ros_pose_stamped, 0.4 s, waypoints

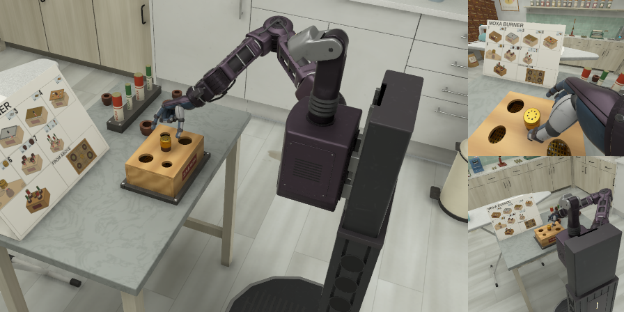R 487 -41 139, 5 60 -80, 100 -8 1, 48, tips 12 -2 104, 13 80 105, 5 37 57, -8 35 50, -18 34 45. Base. Camera -91 988 996, 26 -73 -63, -93 -37 5
pose: {position: {x: 0.4867, y: -0.0410, z: 0.1392}, orientation: {x: -0.695, y: -0.646, z: -0.235, w: 0.211}}
gripper: {position: 0.0479}
thumb: {thumb_x: 0.0124, thumb_y: -0.0020, thumb_z: 0.1041}
index: {index_x: 0.0126, index_y: 0.0796, index_z: 0.1053}
middle: {middle_x: 0.0054, middle_y: 0.0375, middle_z: 0.0575}
ring: {ring_x: -0.0083, ring_y: 0.0349, ring_z: 0.0503}
little: {little_x: -0.0185, little_y: 0.0337, little_z: 0.0454}
base: {forward: 0.0000, left: 0.0000, turn_left: 0.000}

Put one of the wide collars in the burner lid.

pose: {position: {x: 0.5367, y: -0.1079, z: 0.1634}, orientation: {x: -0.740, y: -0.580, z: -0.268, w: 0.209}}
gripper: {position: 0.0505}
thumb: {thumb_x: 0.0125, thumb_y: -0.0035, thumb_z: 0.1042}
index: {index_x: 0.0124, index_y: 0.0829, index_z: 0.1052}
middle: {middle_x: 0.0054, middle_y: 0.0365, middle_z: 0.0615}
ring: {ring_x: -0.0082, ring_y: 0.0346, ring_z: 0.0544}
little: {little_x: -0.0174, little_y: 0.0326, little_z: 0.0492}
